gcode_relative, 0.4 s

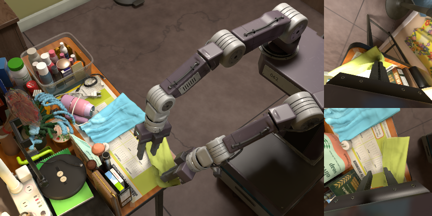R 658 -229 779, 26 1 -97, -94 23 -25, 41. L 658 -128 754, 43 -42 -80, 88 39 27, 3. Camera 1012 257 1905, -38 -43 -82, -76 65 0

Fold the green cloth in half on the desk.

T1 G91 G1 X-10.1 Y-22.5 Z7.0 A4.4 B2.6 C-26.0 S63.0
T2 G91 G1 X0.0 Y0.0 Z0.0 A0.0 B0.0 C0.0 S6.0
